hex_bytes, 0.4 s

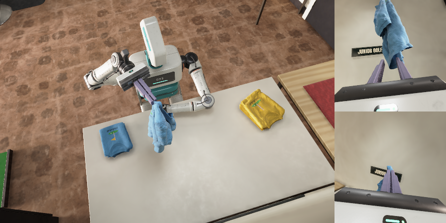R -103 677 430, 58 0 -82, -82 0 -58, 3. L -91 1106 472, 11 -47 -88, -99 0 -12, 42. Base. Camera 1344, -6 87 49, 100 7 0

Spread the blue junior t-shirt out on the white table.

800800800800800800F6D83E7E790981E83781AB18800800800
